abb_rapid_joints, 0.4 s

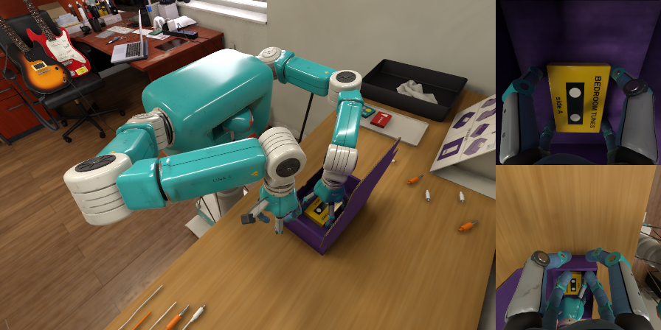R joints 110 62 -84 98 112 -90 -74, 472 -208 170, 0 0 -100, -68 74 0, 32, tips 0 -23 123, 23 0 123, 0 23 123, -22 0 123. L joints 97 20 -80 70 -85 83 111, 505 -7 16, -1 -2 -100, 73 68 -2, 109, tips 0 62 124, 60 0 124, 0 -60 124, -60 0 123. Torso joints 313. Base. Camera 642 -446 672, -50 47 -73, 73 68 -6
T_ROB_R: MoveAbsJ [110.3,62.0,-84.4,98.5,112.5,-89.7,-74.0], vmax, fine, tool0;
T_ROB_R: g_MoveTo 31.9;
T_ROB_R: Set_thumb [0.0,-22.7,123.1];
T_ROB_R: Set_index [22.7,0.0,123.3];
T_ROB_R: Set_middle [0.0,22.6,123.1];
T_ROB_R: Set_ring [-22.3,0.0,123.4];
T_ROB_L: MoveAbsJ [96.9,20.3,-80.2,69.7,-84.5,83.2,111.1], vmax, fine, tool0;
T_ROB_L: g_MoveTo 108.9;
T_ROB_L: Set_thumb [0.0,62.1,124.0];
T_ROB_L: Set_index [60.5,0.0,123.6];
T_ROB_L: Set_middle [0.0,-60.2,123.6];
T_ROB_L: Set_ring [-60.0,0.0,123.2];
Set_torso [313.1];
Set_base [0.0,0.0,0.0];

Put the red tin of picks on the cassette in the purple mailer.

T_ROB_R: g_MoveTo 32.1;
T_ROB_R: Set_thumb [0.0,-22.4,123.3];
T_ROB_R: Set_index [23.0,0.0,123.6];
T_ROB_R: Set_middle [0.0,22.7,123.5];
T_ROB_R: Set_ring [-22.4,0.0,123.7];
T_ROB_L: MoveAbsJ [100.0,21.4,-78.3,69.7,-82.2,86.3,110.9], vmax, fine, tool0;
T_ROB_L: g_MoveTo 109.7;
T_ROB_L: Set_thumb [0.0,62.6,124.0];
T_ROB_L: Set_index [60.0,0.0,123.6];
T_ROB_L: Set_middle [0.0,-61.2,123.6];
T_ROB_L: Set_ring [-62.0,0.0,123.2];
